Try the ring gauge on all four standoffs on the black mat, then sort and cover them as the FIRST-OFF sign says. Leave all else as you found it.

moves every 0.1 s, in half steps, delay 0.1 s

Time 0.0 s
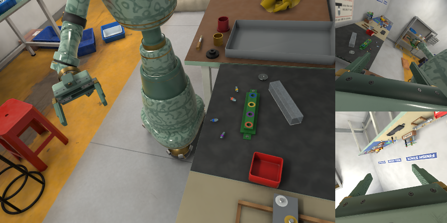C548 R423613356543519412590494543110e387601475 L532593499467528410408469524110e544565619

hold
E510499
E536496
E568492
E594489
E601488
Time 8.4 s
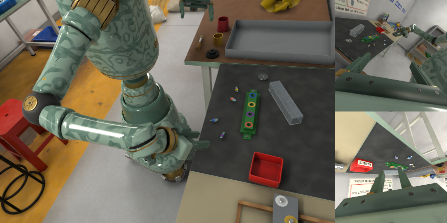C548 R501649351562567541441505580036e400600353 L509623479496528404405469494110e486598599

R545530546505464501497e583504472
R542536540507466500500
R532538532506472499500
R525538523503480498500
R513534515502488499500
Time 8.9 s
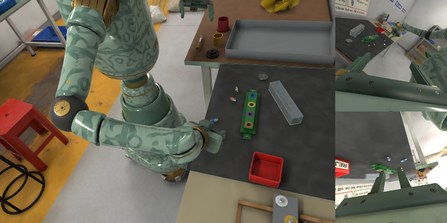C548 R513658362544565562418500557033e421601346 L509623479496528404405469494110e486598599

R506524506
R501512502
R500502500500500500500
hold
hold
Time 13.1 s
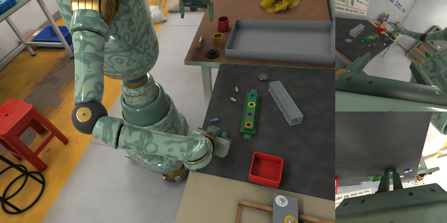C548 R517670366541564564416500554010e428611350 L509623479496528404405469494110e486598599

R501462502495498496500
R505454501490494490500
R508458502482490485500
R511464503477488481500
R511472503474486478500
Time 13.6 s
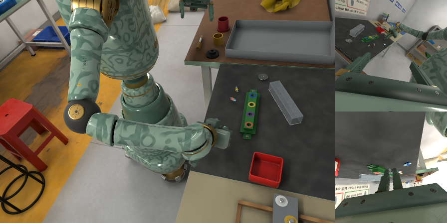C548 R518661367543567561414510551010e425605348 L509623479496528404405469494110e486598599

R511478503474484478500
R512482505475484480500
R514484504473486481500
R511486503473486481500
R511488503472484484500
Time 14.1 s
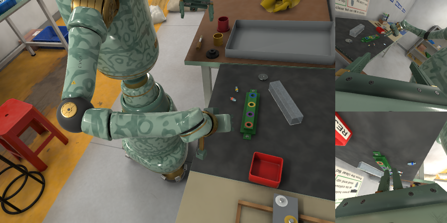C548 R521656367549572550413537533010e423603347 L509623479496528404405469494110e486598599

R512490505472484484500
R514490504472484484500e499506503
R511492503471484487500e499508503
R511492503471484487500e503504501
R512494505471482487500
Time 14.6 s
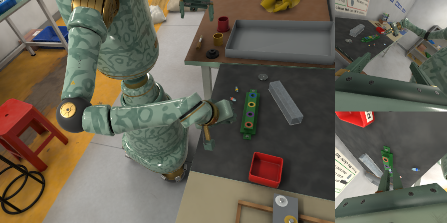C548 R524653368554576538417555507010e423603347 L509623479496528404405469494110e486598599

R512494505470482488500
R511496503470482488500
R511496503471482489500
R511496503469484490500
R511498503469484490500
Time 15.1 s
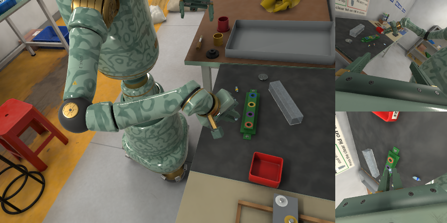C548 R527652369557578527424562480010e424603347 L509623479496528404405469494110e486598599

R511500503470482492500
R512498505469482495500
R512500505469482495500
R511500503469482495500
R509500504469482495500
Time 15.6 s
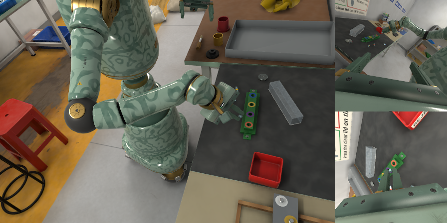C548 R531652370560579512436556447010e427605347 L509623479496528404405469494110e486598599

R511502503467482496500
R512504505468482497500
R512504505469482499500
R511504503469482499500
R511506503468482500500
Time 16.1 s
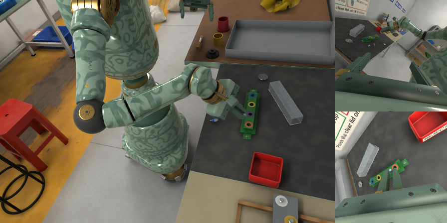C548 R534653371561579499449538423010e432608348 L509623479496528404405469494110e486598599

R511508503468484500500
R511510503469484502500
R511512503469484502500
R509516504474486503500
R508516502479488503500
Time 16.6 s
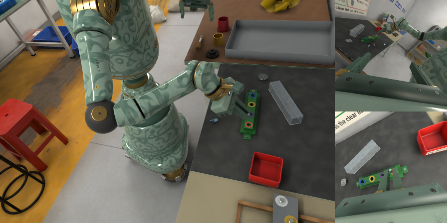C548 R537656372562577485463512408010e437613351 L509623479496528404405469494110e486598599

R505518501485492502500
R501518502491496501500
hold
R498504501
hold
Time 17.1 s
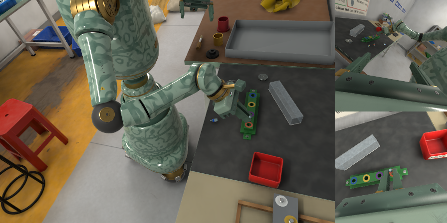C548 R539660372561576480469500405010e439616354 L509623479496528404405469494110e486598599

hold
hold
R499500498
R498504497
R496508498
R496510498501500502500
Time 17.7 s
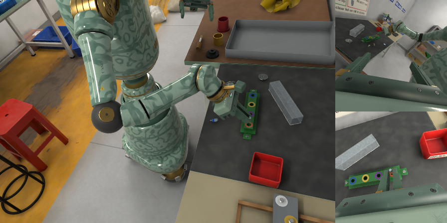C548 R538661372561576480469500405010e438616354 L509623479496528404405469494110e486598599

R497510499
R500508500
R500510500
R499510498
R497510499
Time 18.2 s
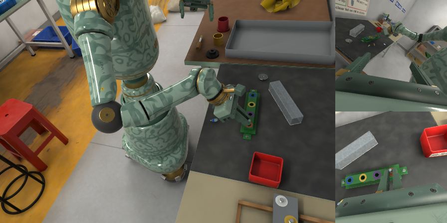C548 R538664372561577480469500405010e438617354 L509623479496528404405469494110e486598599

R498508501
R500510500
R498512501
R498512501
hold
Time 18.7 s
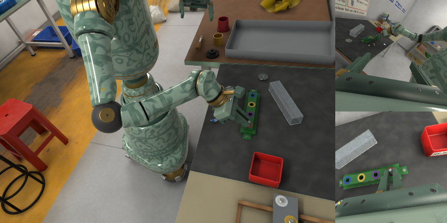C548 R538665372562576480469500405010e438618355 L509623479496528404405469494110e486598599

R500500500
R500500500501500502500
hold
hold
hold
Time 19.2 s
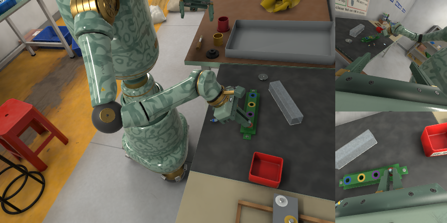C548 R538665372561577480469500405010e438618355 L509623479496528404405469494110e486598599

hold
R497500499500500500512
hold
hold
hold
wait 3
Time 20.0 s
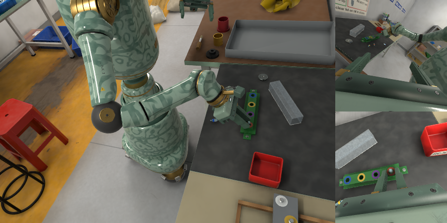C548 R538665372561577480469500405022e437618355 L509623479496528404405469494110e486598599

hold
hold
hold
hold
hold
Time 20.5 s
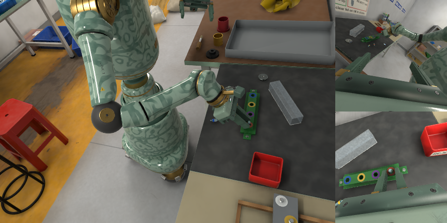C548 R538665372561577480469500405022e437618355 L509623479496528404405469494110e486598599

hold
R498480501
R495460503501500502500
R478444510500492504500
R456442521500480507512
R436458530501472509500
